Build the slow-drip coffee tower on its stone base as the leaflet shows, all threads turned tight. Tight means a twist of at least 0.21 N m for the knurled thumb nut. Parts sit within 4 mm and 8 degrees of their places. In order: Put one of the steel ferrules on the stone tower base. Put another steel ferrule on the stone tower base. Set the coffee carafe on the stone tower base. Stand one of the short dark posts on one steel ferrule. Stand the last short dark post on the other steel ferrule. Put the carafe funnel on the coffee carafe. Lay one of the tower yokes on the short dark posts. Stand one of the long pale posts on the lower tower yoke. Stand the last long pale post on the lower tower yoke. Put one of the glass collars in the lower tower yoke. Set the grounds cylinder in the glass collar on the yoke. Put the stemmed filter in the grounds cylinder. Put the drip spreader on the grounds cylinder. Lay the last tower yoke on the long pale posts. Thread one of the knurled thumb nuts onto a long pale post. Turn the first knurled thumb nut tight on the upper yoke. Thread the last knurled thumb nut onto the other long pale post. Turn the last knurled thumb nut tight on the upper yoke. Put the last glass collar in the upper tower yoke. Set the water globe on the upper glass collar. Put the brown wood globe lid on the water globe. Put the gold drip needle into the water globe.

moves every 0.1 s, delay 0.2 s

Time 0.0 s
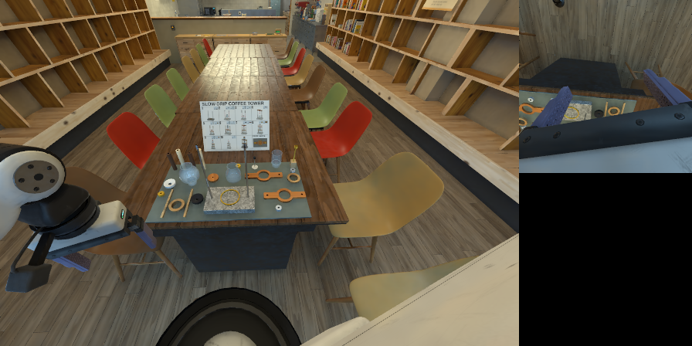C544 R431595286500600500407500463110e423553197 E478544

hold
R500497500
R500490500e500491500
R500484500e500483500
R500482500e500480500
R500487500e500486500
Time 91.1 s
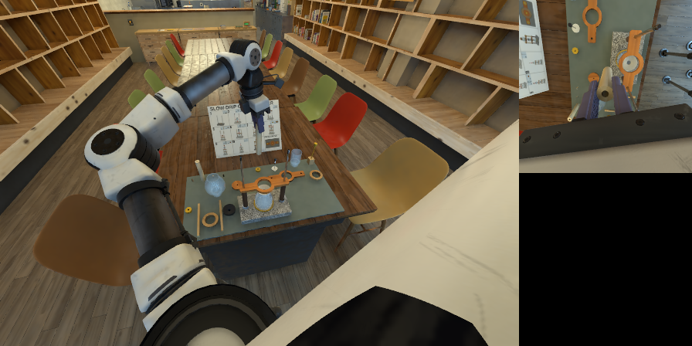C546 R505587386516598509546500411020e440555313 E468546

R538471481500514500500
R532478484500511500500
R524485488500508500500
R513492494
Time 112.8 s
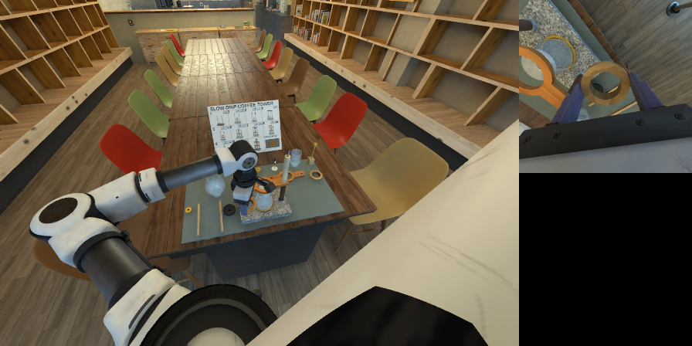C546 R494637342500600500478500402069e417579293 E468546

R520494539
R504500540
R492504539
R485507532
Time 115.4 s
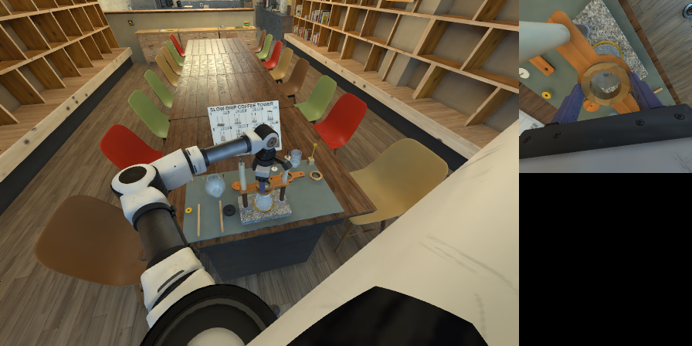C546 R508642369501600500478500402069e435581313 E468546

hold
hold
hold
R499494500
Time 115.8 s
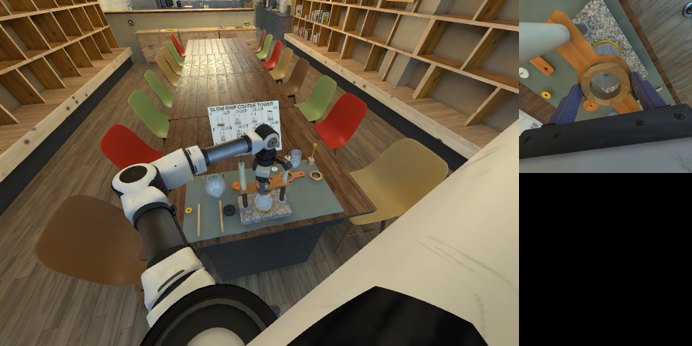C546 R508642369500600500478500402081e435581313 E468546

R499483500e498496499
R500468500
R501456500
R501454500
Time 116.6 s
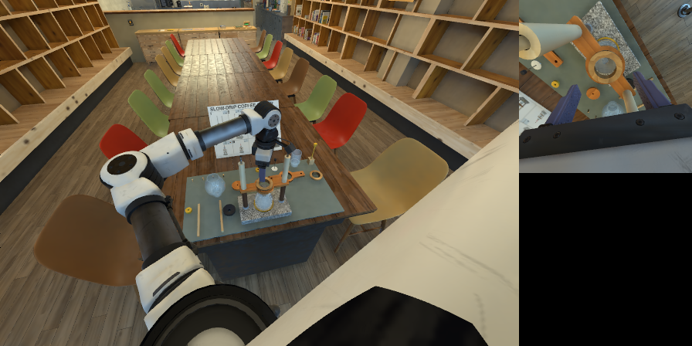C546 R508622368500600500478500402081e436571313 E468546

hold
hold
B503501497
B512504490
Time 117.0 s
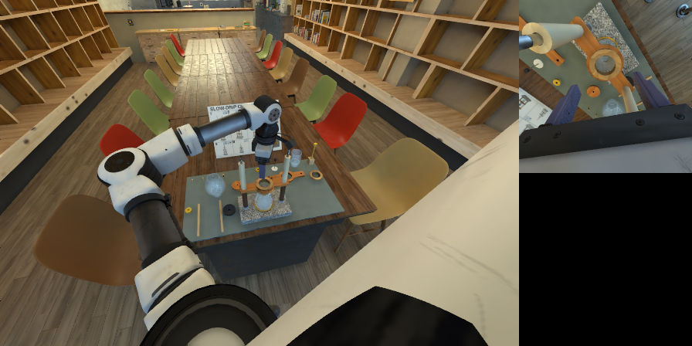C546 R508620368500600500478500402081e436570313 E468546

B525508479
B539512469
B550515460
B558517453
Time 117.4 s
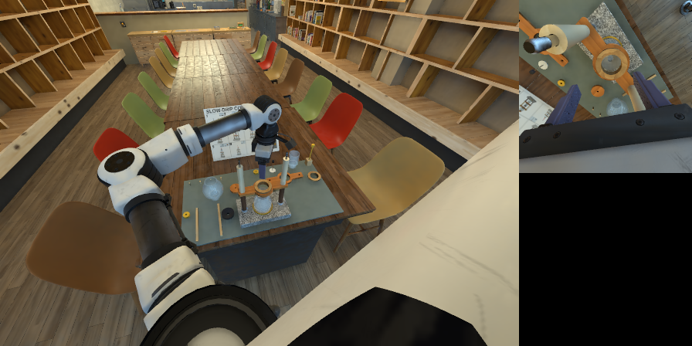C546 R508619368500600501478500402081e436570311 E468546

B562518449
B563518449
B560518452
B553516457
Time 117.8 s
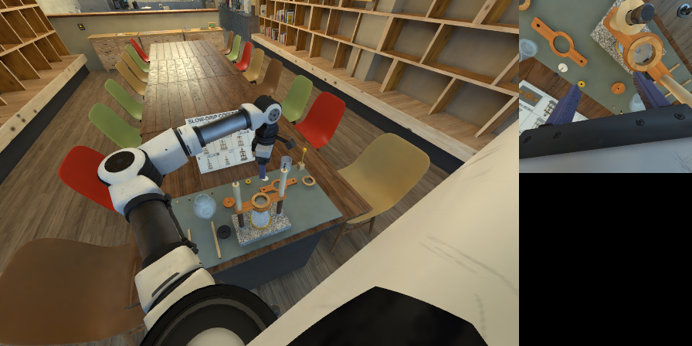C546 R508620368500600500478500402081e436570309 E468546

B543513464
B531509473
B518506484
hold
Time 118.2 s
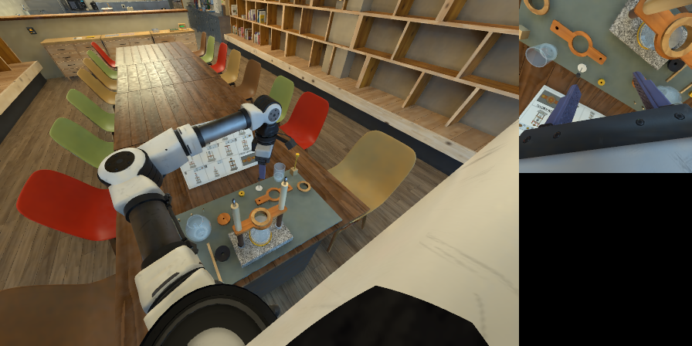C546 R508620368500600500478500402081e436570311 E468546

hold
hold
hold
hold
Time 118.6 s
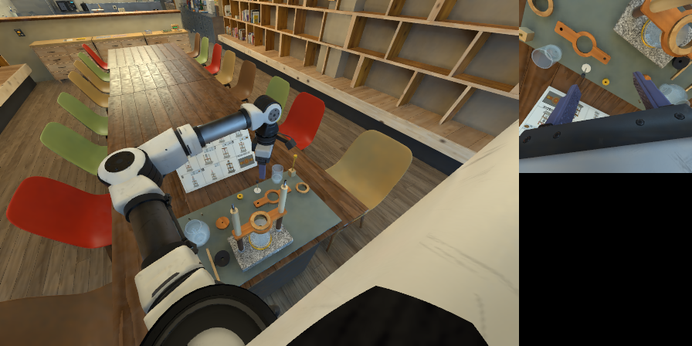C546 R508619368500600500478500402081e436570313 E468546

hold
hold
hold
hold
R502509501499498497500
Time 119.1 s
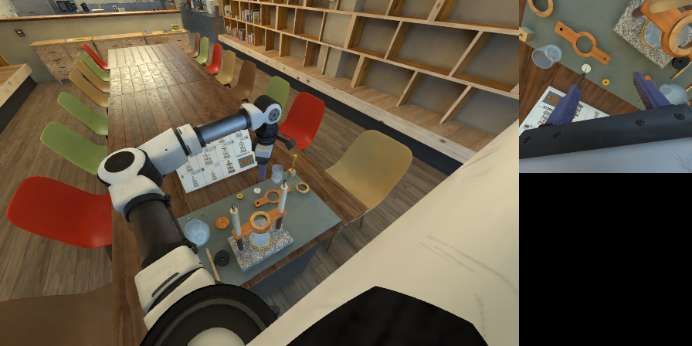C546 R508620368500600500478500402081e436570313 E468546

R504519503499495493495
R506531507498491489500
R508536511498490486500
R510535517498489485500
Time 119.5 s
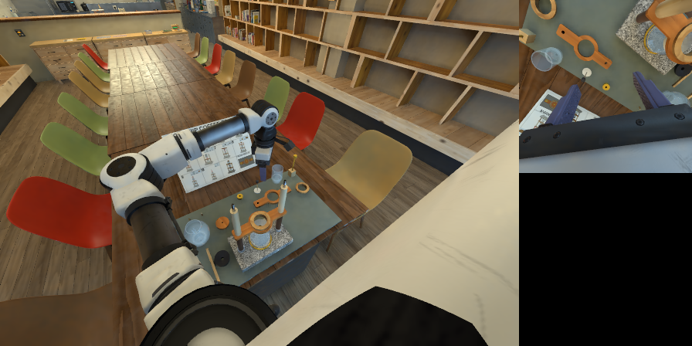C546 R509624369506600499483500401081e435573313 E468546

R511530523500489484500
R513524527500488484500
R513521528501488484500
R513518530501489485500
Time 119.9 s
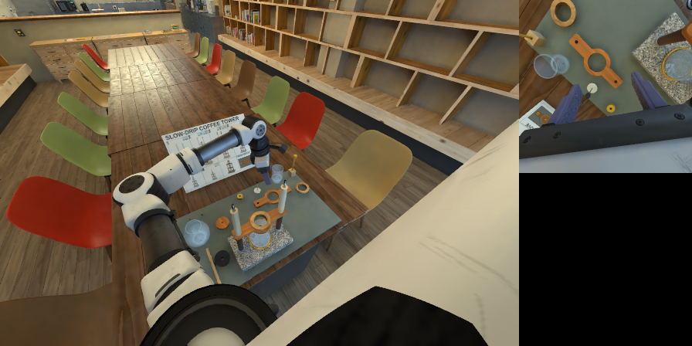C546 R513638377527596499498500400076e434587312 E468546

R513516532502489485500
R514514534503488485500
R515513536504488484500
R516511539504489484500
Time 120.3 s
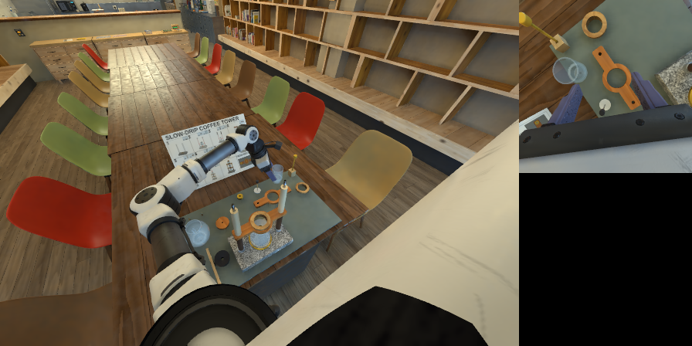C546 R518645389547588506515499401076e437598312 E468546

R516510540504489486500
R514507536504491489500
R511504528504493492500
R507501516502496495500
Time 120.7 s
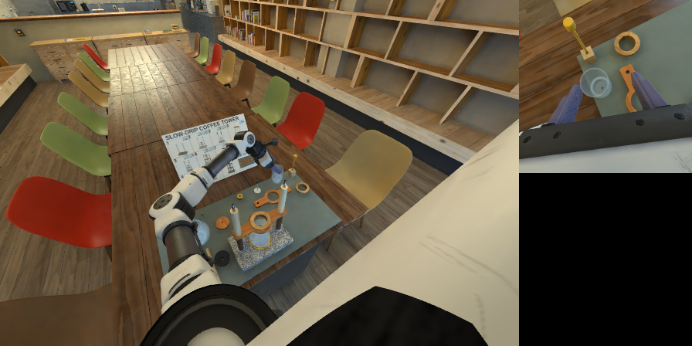C546 R524650405562576518530499405076e443607314 E468546

R502500507
hold
R500500500501500500500
hold
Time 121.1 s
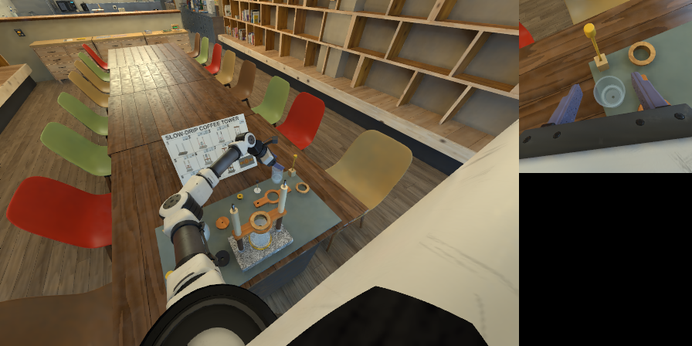C546 R526651411566572523534499406076e448610315 E468546

hold
R501509500
R501518500
R501524499
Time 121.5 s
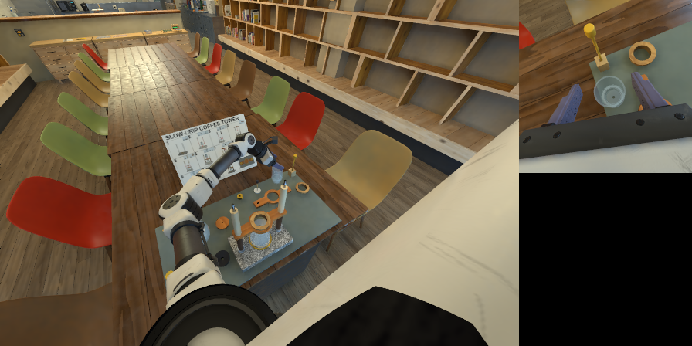C546 R527651411566572523534499406076e448610315 E468546

R500522500
R500519500
R500516500
R500509500
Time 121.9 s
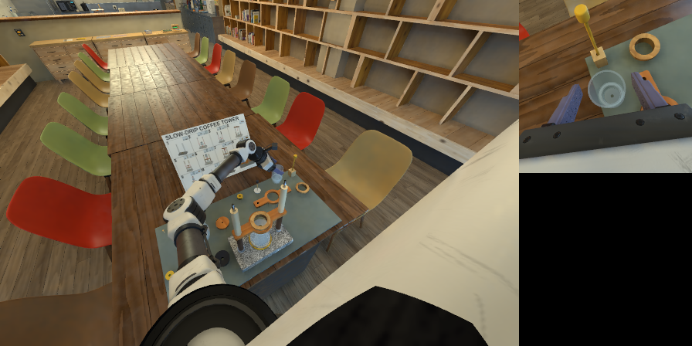C546 R527660410566572523534499406076e450614315 E468546

R500503500
hold
R500500500500500500460
R500500500500500500460
R500500500500500500460
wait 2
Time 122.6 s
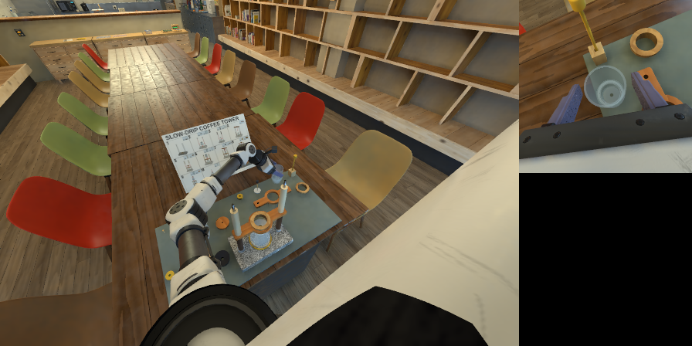C546 R527664410566572523534499406076e451616314 E468546

R500500500500500500460
R500500500500500500490
R500500500500500500490
R500499500500500500490
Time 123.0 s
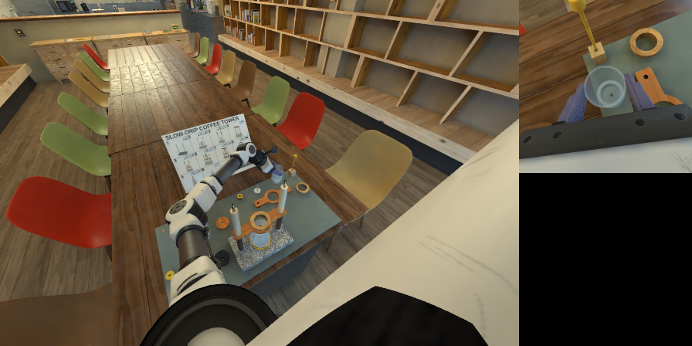C546 R527663410566572523534499406056e451616314 E468546

R500490498
R498479495500502500500
R493469483500506500500
R489464471500510500500
R486463462500514500500
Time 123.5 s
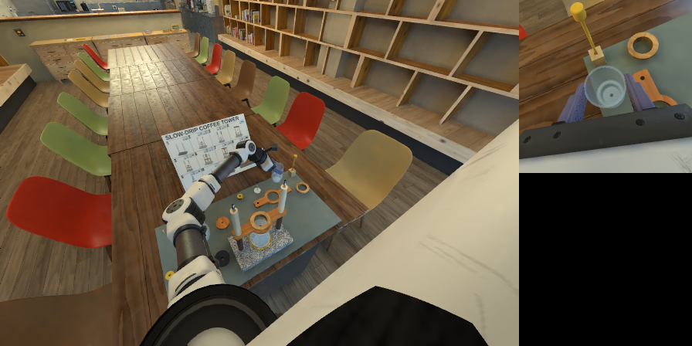C546 R526658409566572522532499405056e449614314 E468546

R485462458500516500500
R484463455499518499500
R483464454499519499500e481493487
R483464454499520500500
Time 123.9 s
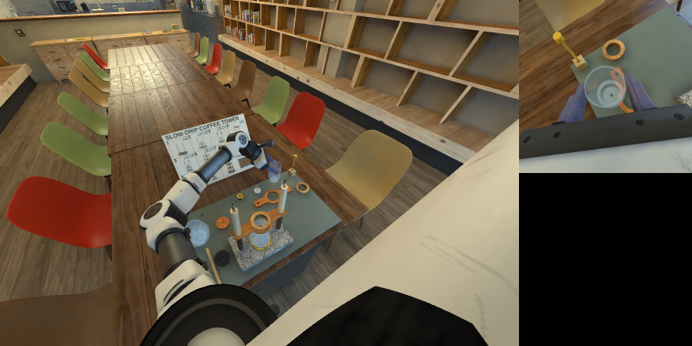C546 R521643393569572510514500401056e439610309 E468546

R484465453500521500500
R485466452500521500500
R485468451499521500500
R486469450499520500500
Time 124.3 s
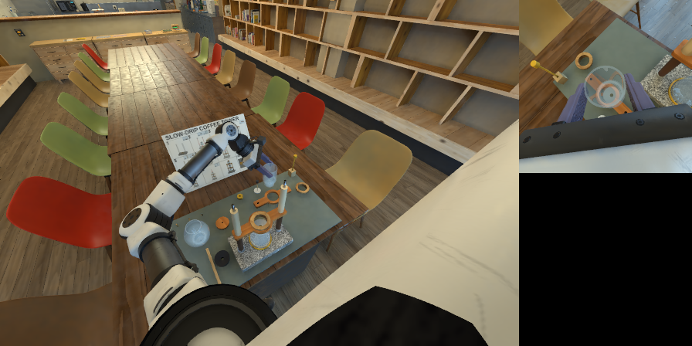C546 R514629375569572491486500401056e431606303 E468546

R487471448499520499500
R489476445499520499500
R492481443499519500500
R496490441500517500500
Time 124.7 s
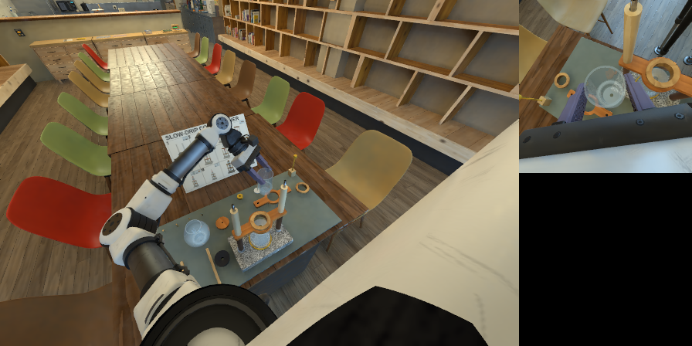C546 R508617354564572472460500408056e425603298 E468546

R499497442500516500500
R501503452499513500500
R502505466499509500500
R502504482
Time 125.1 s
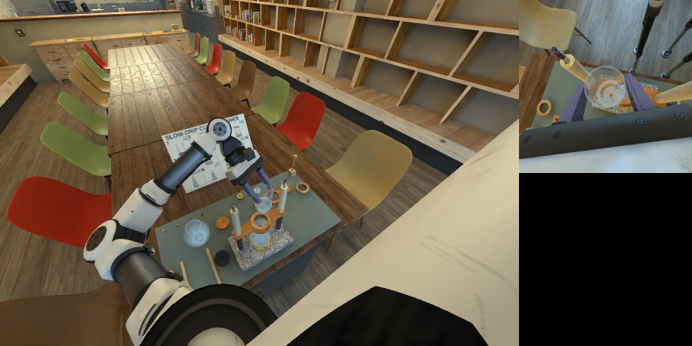C546 R506614331555572459440500420056e420604291 E468546

R501501493
hold
hold
R496502502e498498498
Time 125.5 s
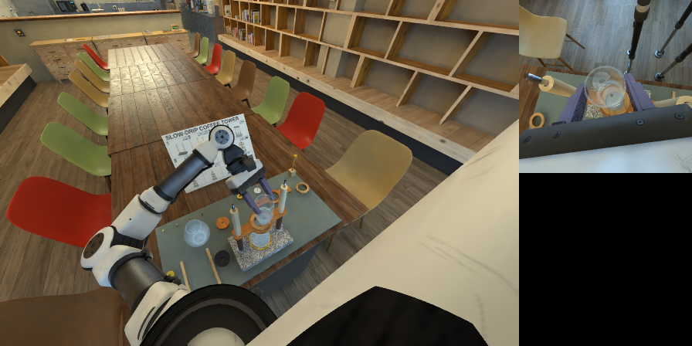C546 R507615324553572455436499423056e419606288 E468546

R493504503e495493496
R492506503e494491495
R494506502e495494495
R497507502e497498496
R499507501e499501498
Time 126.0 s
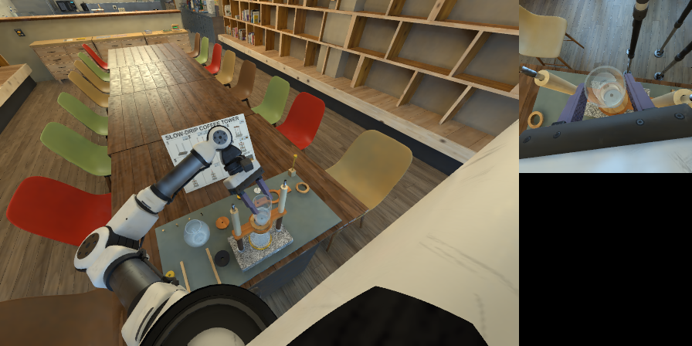C546 R505616325553572455436499423056e417604287 E468546

R500508500e500503498
R500509500
R500512500
R500515500
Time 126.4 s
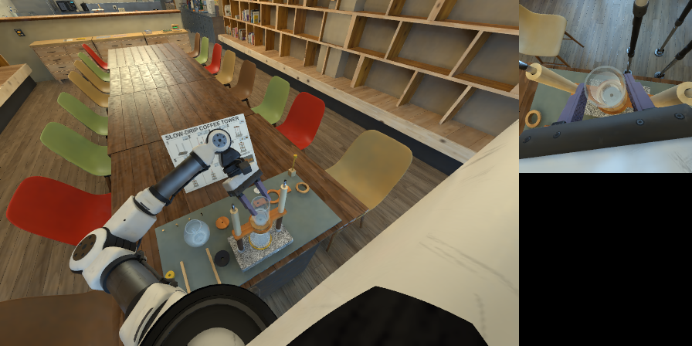C546 R504619326553572455436499423056e417604286 E468546

R500514500
R500510500
R500505500
hold
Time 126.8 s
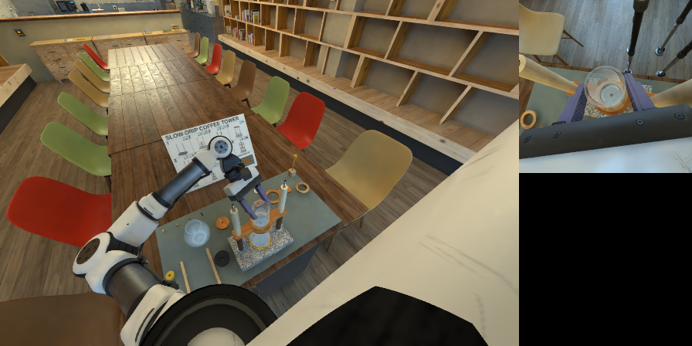C546 R504625326553572455436499423056e417607284 E468546

hold
R500501500500501500513
hold
hold
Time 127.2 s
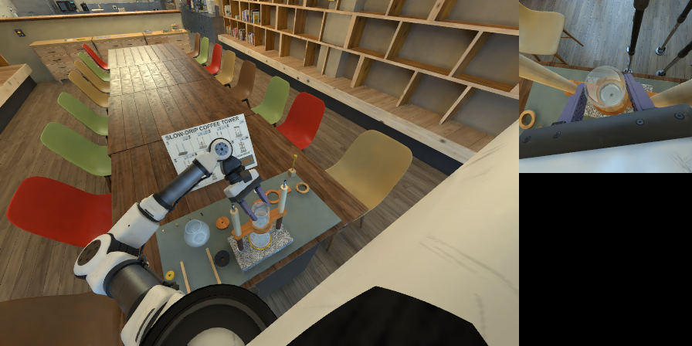C546 R504626326553572455436500423056e417608284 E468546

hold
hold
hold
R500494500
R500484500
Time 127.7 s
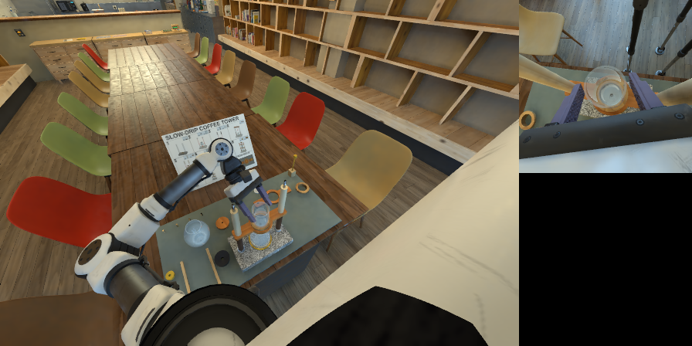C546 R504627326553572455435500424069e417608284 E468546

R499477503500499500500
R499478508501498501500
R497483520503497503463
R494490535505495506500
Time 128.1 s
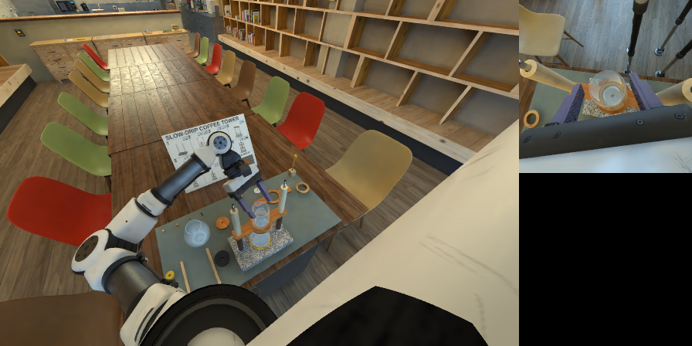C546 R504620326553572456436500423069e417605286 E468546

R492496548506492509500
R491501554508491511500
R491507555509490512500
R492514554509489513500
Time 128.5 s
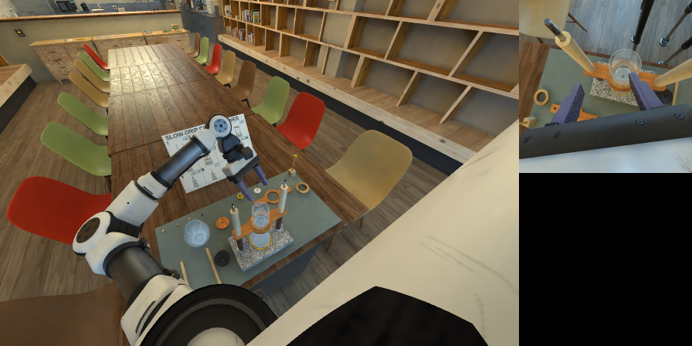C546 R502616341549580465442499418066e419597292 E468546

R493521550508489514500
R494527546508489515500
R495532543508489515500
R497536540507489515500
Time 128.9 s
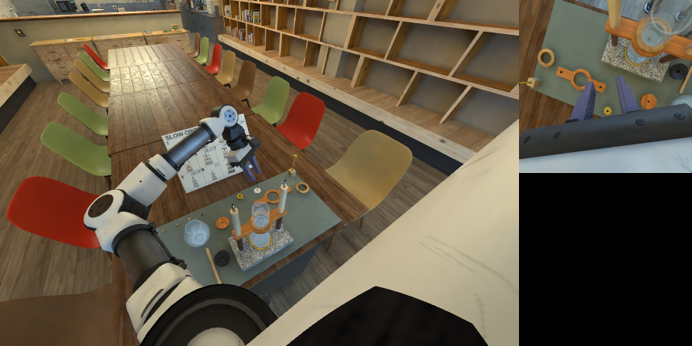C546 R499622362537591480455499411032e424589301 E468546

R499540538506489515500
R501542536506490515500
R502544535505490514500
R503544533505490513500
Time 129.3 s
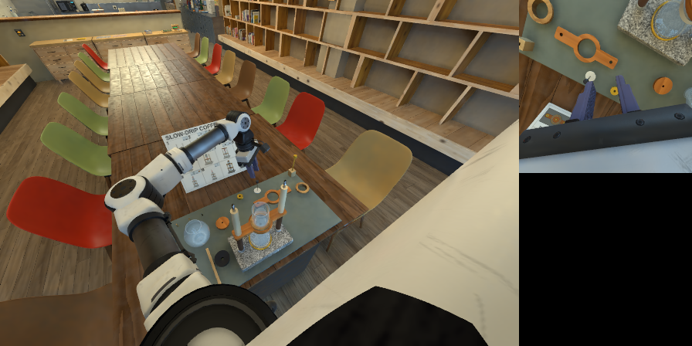C546 R498637379520598493469499405032e431587309 E468546

R504540528504492511500
R504532521503495508500
R503520513501497505500
R501510506
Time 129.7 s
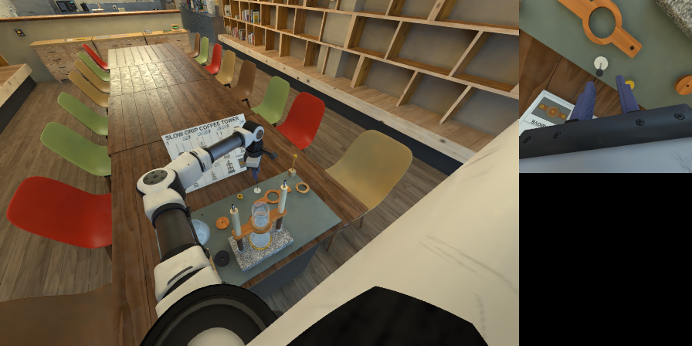C546 R500653391504600499481500402032e442589318 E468546

R500503502501499501500
hold
hold
hold
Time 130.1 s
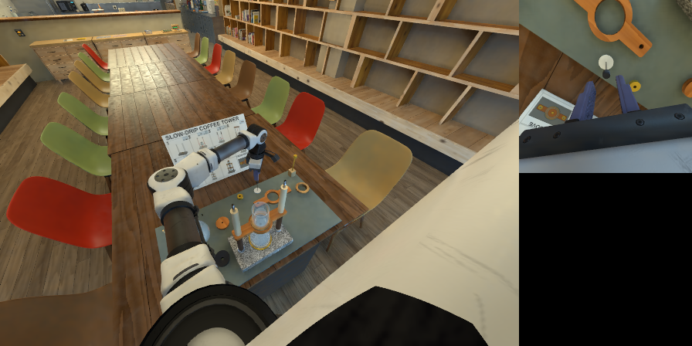C546 R500657394500600500483500401032e447590320 E468546

R500510499
R501520498
R501525498
R501520500
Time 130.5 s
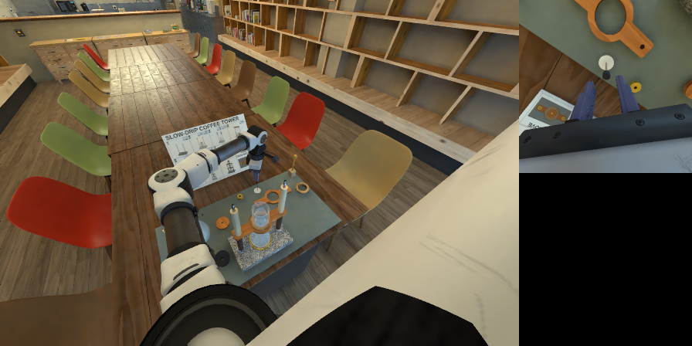C546 R500660393500600500483500401032e446591320 E468546

R500511500
hold
R500500500
R500500500500500500468
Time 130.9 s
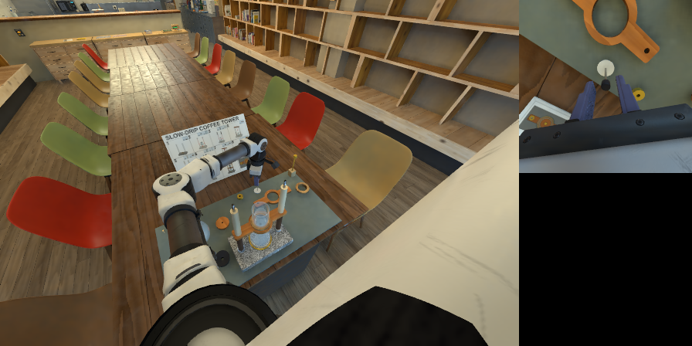C546 R500666393500600500483500401032e447594320 E468546

hold
R500500500
hold
hold
hold
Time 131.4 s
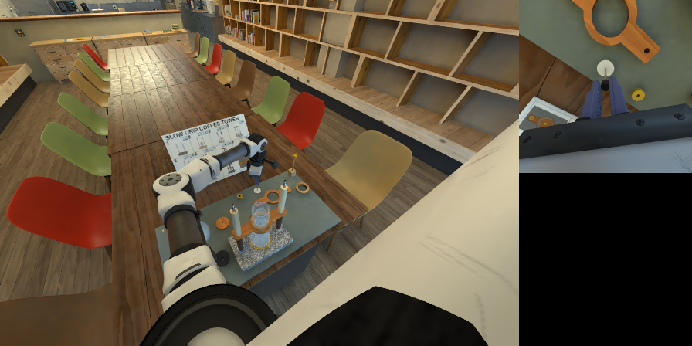C546 R500666393500600500483500401013e447594320 E468546

R500498500
R500489499
R500477497
R500464489
R499455481
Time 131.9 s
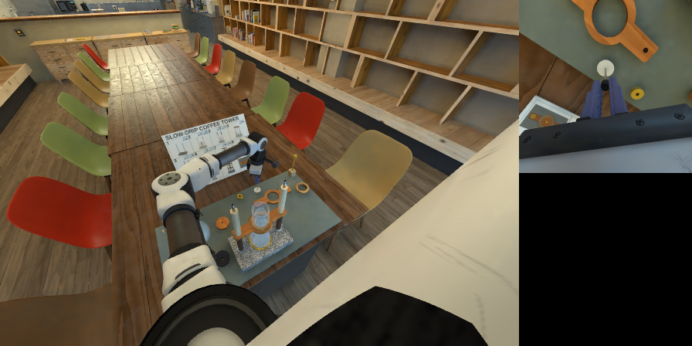C546 R500664393500600500483500401012e447594320 E468546

R499451476
R499450474
R500450472
R500450471
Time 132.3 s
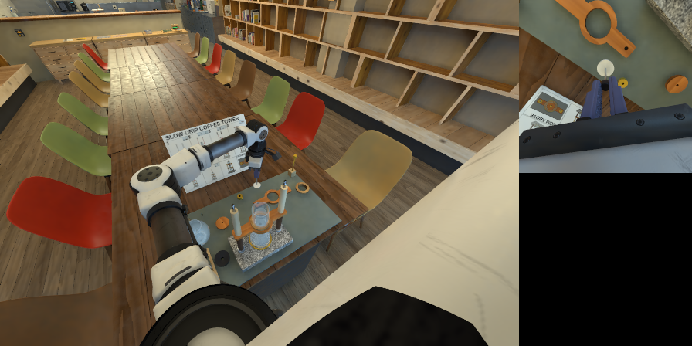C546 R500645385500600501483501401012e441585317 E468546

R500452470e486480488
R500453468
R501454466
R502455464
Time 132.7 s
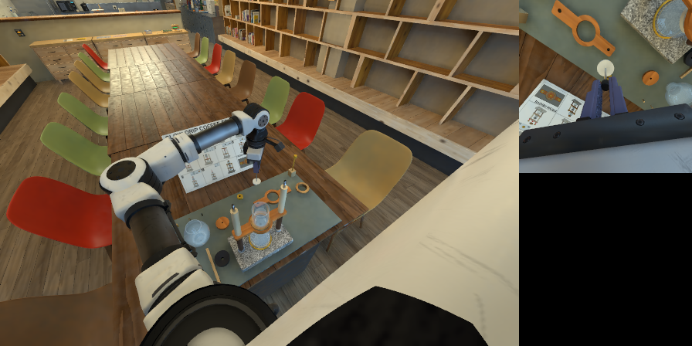C546 R500628375500600501483501401012e434575312 E468546

R502458461
R502461458e489466480
R503468454e488466477
R505475450e488474477
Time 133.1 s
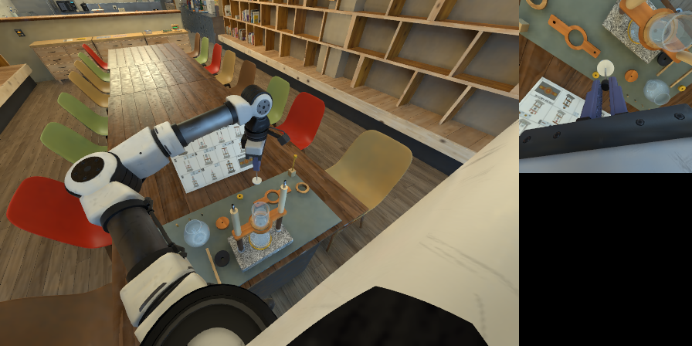C546 R501608358500600501483501402012e428566306 E468546

R506486447e486489479
R506495447
R505502455
R503505467
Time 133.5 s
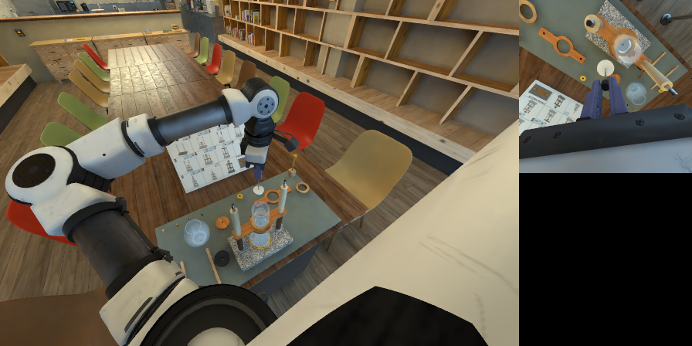C546 R502599338500600501483501402012e423556297 E468546

R502504483
R501502494
hold
hold
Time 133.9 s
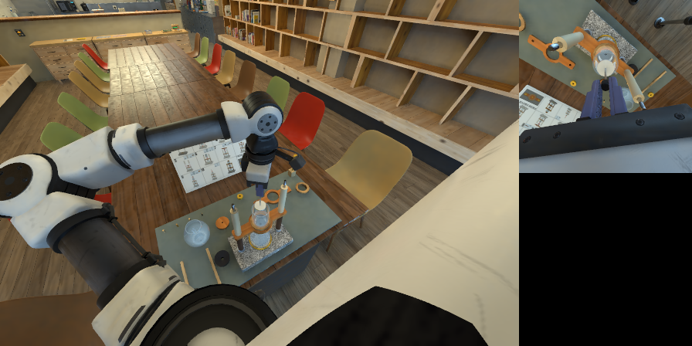C546 R503600326500600501483501402012e420555292 E468546

R500504501
R500508501
R500510500
R500509500
R500509500
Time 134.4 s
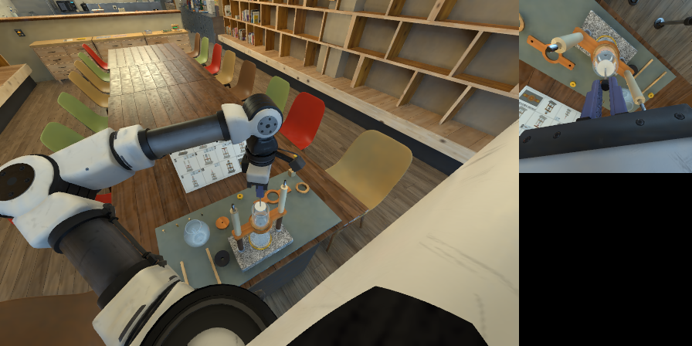C546 R503602326500600500483500401012e420556292 E468546

R500511500
R500517500
R500523500
R500527500
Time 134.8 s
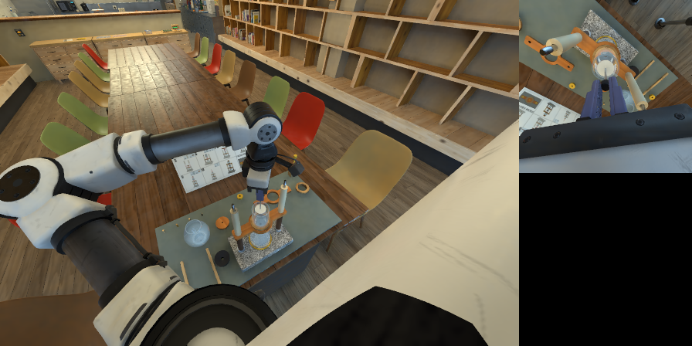C546 R503606326500600500483500401012e420558292 E468546

R500527500
R500523500
R500518500
R500513500500500499500
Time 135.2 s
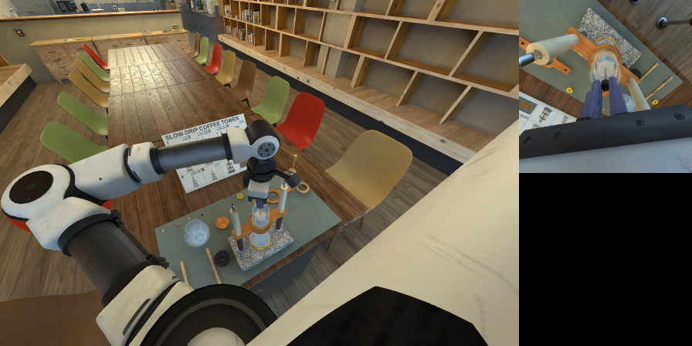C546 R503617327500600500483500401012e419563293 E468546

R500510500
R500511500
R500514500
R500513500
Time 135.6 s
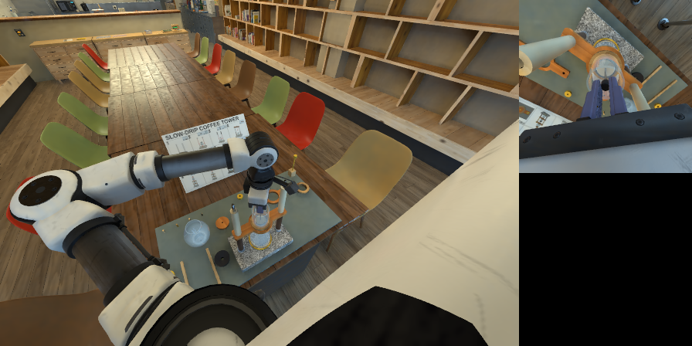C546 R503623327501600500483500401012e418566293 E468546

R500510500
R500506499
hold
hold
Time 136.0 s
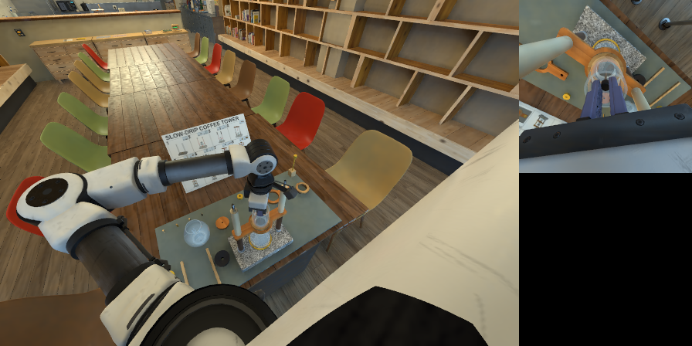C546 R503628327501600500483500401012e418568293 E468546

hold
R500501500499500500510
R500501500499500500507
hold
R499501500
